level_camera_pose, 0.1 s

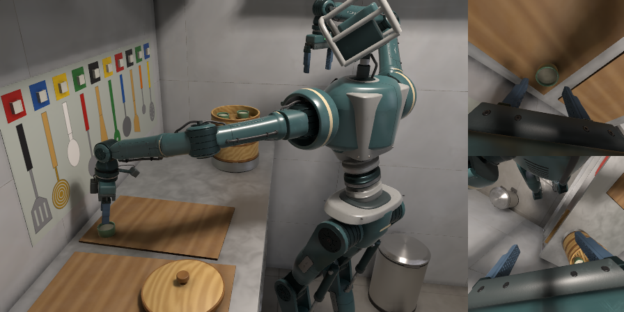R 316 260 1377, 0 100 0, -80 0 -60, 110. L -397 630 953, -16 98 -7, 35 -1 -94, 68. Base. Camera 711, 0 41 91, 100 -1 0
R579565594500600500420500440110 L401658488484598493535499406068 B500500500

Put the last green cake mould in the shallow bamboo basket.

L401666488484598493535499406068
